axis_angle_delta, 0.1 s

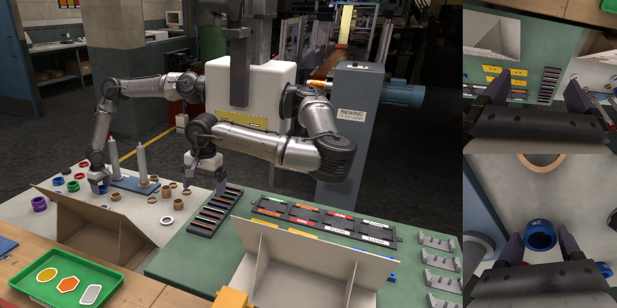R 170 -694 26, 1 0 -100, 100 2 1, 61. L 446 44 388, 0 0 -100, 0 -100 0, 94. Base. Camera 1111 425 865, -82 -37 -44, -42 91 2

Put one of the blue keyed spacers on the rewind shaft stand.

right position: -0.1 0.0 -0.4; rotation: -0.88 0.41 0.26 0.1; gripper: 4.2
base: 0.0 0.0 0.0
